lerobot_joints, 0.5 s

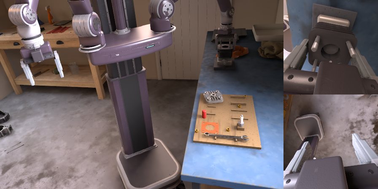R joints 42 9 12 115 0 44 -42, 300 -406 365, 0 0 -100, 0 -100 0, 94. L joints 97 59 8 85 0 28 44, 4 636 129, 0 0 -100, 63 78 0, 94. Torso joints 861. Base. Camera 1156 -324 706, -82 26 -51, 37 92 -13
{"right_j1.pos": 42.2, "right_j2.pos": 8.5, "right_j3.pos": 11.8, "right_j4.pos": 115.5, "right_j5.pos": 0.0, "right_j6.pos": 44.3, "right_j7.pos": -42.2, "right_grip.pos": 100, "left_j1.pos": 97.1, "left_j2.pos": 58.8, "left_j3.pos": 8.4, "left_j4.pos": 85.3, "left_j5.pos": -0.1, "left_j6.pos": 27.6, "left_j7.pos": 44.3, "left_grip.pos": 100, "t1.pos": 861.3, "forward.pos": 0.0, "left.pos": 0.0, "turn_left.pos": 0.0}

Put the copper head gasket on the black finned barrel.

{"right_j1.pos": 42.2, "right_j2.pos": 8.5, "right_j3.pos": 11.8, "right_j4.pos": 115.4, "right_j5.pos": 0.0, "right_j6.pos": 44.4, "right_j7.pos": -42.2, "right_grip.pos": 100, "left_j1.pos": 96.6, "left_j2.pos": 51.1, "left_j3.pos": 7.8, "left_j4.pos": 90.3, "left_j5.pos": -0.1, "left_j6.pos": 31.0, "left_j7.pos": 44.7, "left_grip.pos": 100, "t1.pos": 861.0, "forward.pos": -0.1, "left.pos": 0.1, "turn_left.pos": 0.0}
